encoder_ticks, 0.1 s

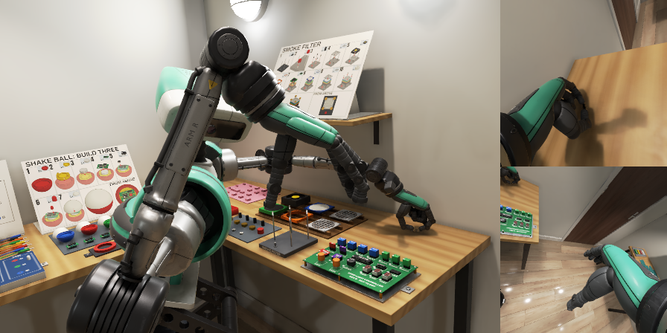R joints -46 77 126 117 104 -113 17, 300 -434 327, 0 -1 -100, 100 0 0, 96, tips 15 -12 123, 21 106 124, 4 106 125, -13 107 122, -28 104 102. L joints 102 28 -90 69 67 -53 35, 726 98 9, 2 -1 -100, -97 23 -3, 5, tips 17 -33 106, 18 -60 109, 6 -45 64, -10 -43 57, -22 -41 52. Torso joints 137. Base. Camera 190 -928 486, 5 98 -21, 99 -7 -9
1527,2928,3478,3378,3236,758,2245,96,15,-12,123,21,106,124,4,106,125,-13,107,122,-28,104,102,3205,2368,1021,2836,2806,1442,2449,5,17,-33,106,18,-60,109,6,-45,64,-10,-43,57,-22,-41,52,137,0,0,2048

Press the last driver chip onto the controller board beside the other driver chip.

1527,2928,3478,3378,3236,758,2245,96,15,-12,123,21,106,124,4,106,125,-13,107,122,-28,104,102,3204,2368,1021,2836,2806,1442,2449,0,17,-36,104,19,-55,106,6,-45,64,-11,-42,58,-21,-41,52,137,0,0,2048
